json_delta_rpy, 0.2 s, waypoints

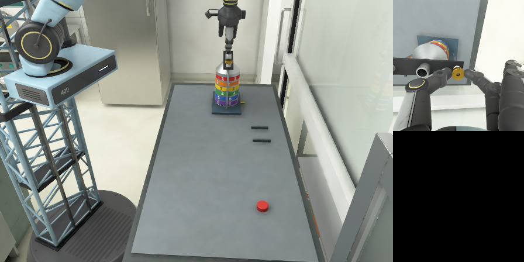R 513 584 262, -5 10 -99, -40 91 11, 24, tips 0 -26 175, 30 108 171, 0 21 178, -30 99 175. Base. Camera 1009 -757 787, -36 74 -57, 90 43 -1

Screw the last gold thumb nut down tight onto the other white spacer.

{"arm": {"position": {"x": 0.1, "y": -0.9, "z": 0.7}, "rotation": {"roll": 0.3, "pitch": -0.4, "yaw": -23.0}, "grip": 0.06, "thumb": {"thumb_x": 0.0, "thumb_y": 7.4, "thumb_z": -1.6}, "index": {"index_x": 0.0, "index_y": 0.8, "index_z": -0.4}, "middle": {"middle_x": 0.0, "middle_y": -11.3, "middle_z": -3.8}, "ring": {"ring_x": 0.0, "ring_y": -0.5, "ring_z": 0.2}}}
